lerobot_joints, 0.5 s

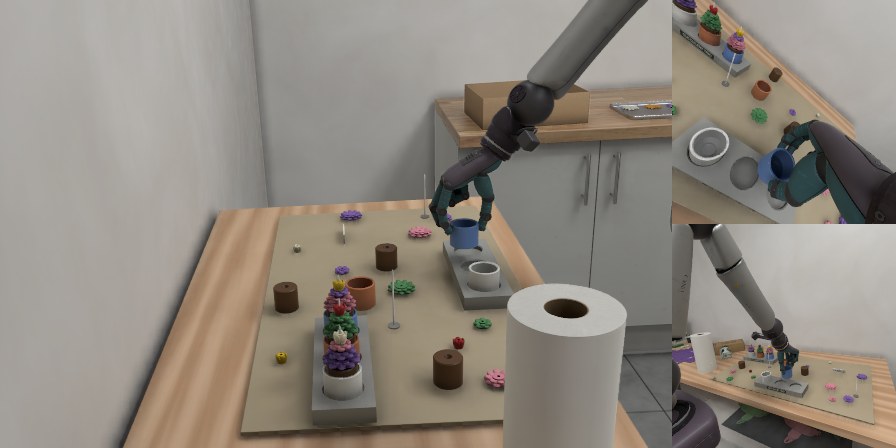R joints 39 24 27 121 43 4 -64, 499 -69 99, 0 0 -100, 100 8 0, 43, tips 15 17 124, 24 75 125, 6 75 125, -10 43 56, -22 42 51. Torso joints 719. Base. Camera 623 1150 575, 8 -93 -36, -100 -6 -5
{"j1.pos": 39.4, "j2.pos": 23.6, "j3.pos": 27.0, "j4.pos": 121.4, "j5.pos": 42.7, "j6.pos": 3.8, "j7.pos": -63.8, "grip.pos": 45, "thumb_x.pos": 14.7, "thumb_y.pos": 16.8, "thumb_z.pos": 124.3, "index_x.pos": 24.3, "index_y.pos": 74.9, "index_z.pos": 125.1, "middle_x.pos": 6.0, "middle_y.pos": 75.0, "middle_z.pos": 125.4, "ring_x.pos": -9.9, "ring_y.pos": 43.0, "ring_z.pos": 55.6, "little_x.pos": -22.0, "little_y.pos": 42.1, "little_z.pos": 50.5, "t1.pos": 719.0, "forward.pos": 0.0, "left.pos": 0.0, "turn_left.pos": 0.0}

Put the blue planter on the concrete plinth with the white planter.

{"j1.pos": 54.8, "j2.pos": 30.0, "j3.pos": 36.1, "j4.pos": 121.0, "j5.pos": 39.4, "j6.pos": 1.9, "j7.pos": -70.6, "grip.pos": 29, "thumb_x.pos": 16.1, "thumb_y.pos": 29.9, "thumb_z.pos": 122.1, "index_x.pos": 23.5, "index_y.pos": 68.5, "index_z.pos": 124.0, "middle_x.pos": 6.0, "middle_y.pos": 68.4, "middle_z.pos": 123.9, "ring_x.pos": -10.0, "ring_y.pos": 43.2, "ring_z.pos": 55.5, "little_x.pos": -21.3, "little_y.pos": 41.3, "little_z.pos": 51.2, "t1.pos": 719.0, "forward.pos": -0.2, "left.pos": 0.0, "turn_left.pos": 0.0}
